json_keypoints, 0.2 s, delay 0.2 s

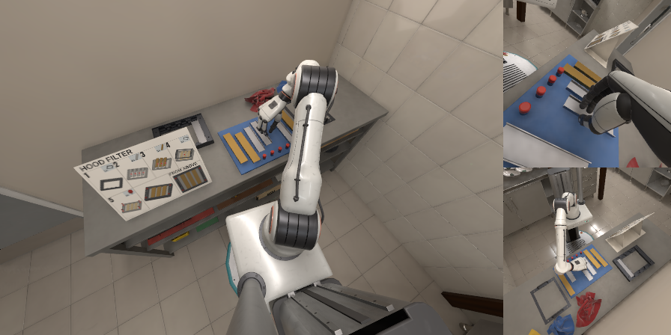R 605 -159 909, 0 4 -100, -18 98 4, 12, tips 22 50 176, 33 83 178, 9 83 178, -14 57 94, -31 55 85. Base. Camera 6 134 1640, 47 -15 -87, -31 -95 0
{"arm": {"points": [605.0, -163.8, 1029.3, 607.6, -174.2, 908.7, 602.0, -143.2, 910.0], "thumb": [21.5, 50.0, 176.1], "index": [33.4, 82.7, 177.8], "middle": [8.7, 83.0, 177.6], "ring": [-13.9, 56.8, 93.9], "little": [-30.6, 55.1, 84.9]}, "base": [0.0, 0.0, 0.000]}

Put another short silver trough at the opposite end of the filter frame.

{"arm": {"points": [605.1, -162.9, 1025.4, 607.6, -174.5, 904.9, 602.0, -143.4, 906.0], "thumb": [21.6, 49.8, 176.1], "index": [33.3, 82.1, 177.8], "middle": [8.7, 82.4, 177.2], "ring": [-13.9, 56.9, 93.8], "little": [-30.3, 55.1, 85.0]}}
